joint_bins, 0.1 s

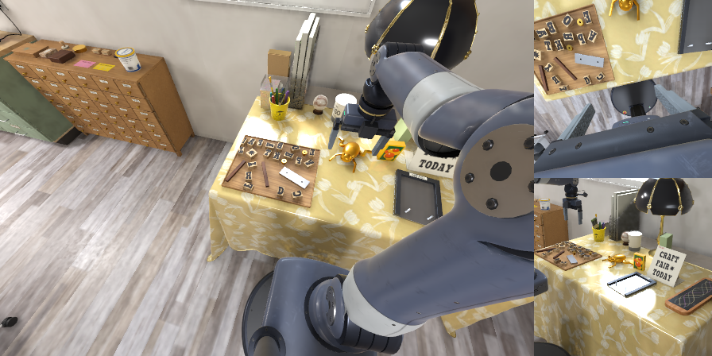R joints -6 14 87 0 78 3, 441 43 334, 0 0 -100, 7 -100 0, 110. Torso joints 498. Base. Camera 9 172 751, 54 15 -83, 26 -96 0

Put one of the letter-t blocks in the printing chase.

113 129 125 128 130 140 255 128 128 128 128
